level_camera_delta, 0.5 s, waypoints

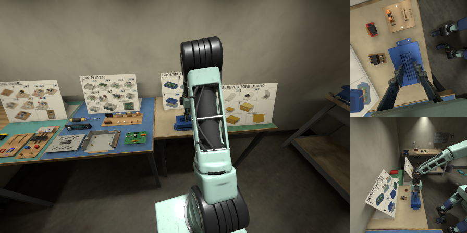R 78 577 589, -1 100 0, 10 0 -100, 30. Base. Head -14 44. Camera 665, 0 69 72, 100 0 0

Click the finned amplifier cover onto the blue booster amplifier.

R500514500500500500470 B500500500 E499500
